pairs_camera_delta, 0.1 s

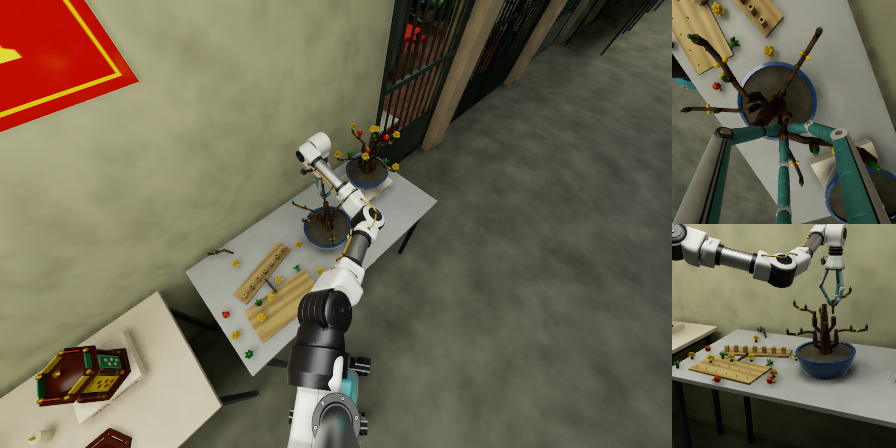R -56 -141 1200, 4 60 80, 27 -78 57, 9, tips 0 -11 199, 10 6 199, -9 5 199. Base. Head -83 58. Camera 1254, 0 -53 -85

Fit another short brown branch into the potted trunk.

position x=-1 y=+5 z=+9 rotation rx=+0.8 ry=+0.2 rz=+0.0 grip=-9 thumb thumb_x=+0 thumb_y=+11 thumb_z=-4 index index_x=-13 index_y=-8 index_z=-5 middle middle_x=+14 middle_y=-9 middle_z=-6 | head pan=+0.1 tilt=+0.0
